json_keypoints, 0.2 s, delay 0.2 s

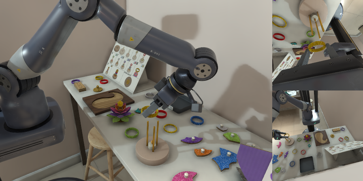R 424 -273 973, -33 53 -78, -85 -53 0, 58. Base. Camera 127 -690 1286, 45 78 -44, 86 -50 0
{"arm": {"points": [463.6, -336.0, 1066.6, 456.9, -251.8, 972.8, 390.9, -293.2, 972.8]}, "base": [0.0, 0.0, 0.000]}

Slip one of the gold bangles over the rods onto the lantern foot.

{"arm": {"points": [462.7, -366.7, 1057.9, 456.1, -283.9, 964.2, 394.2, -319.7, 964.2]}, "base": [-0.1, -0.1, 0.000]}
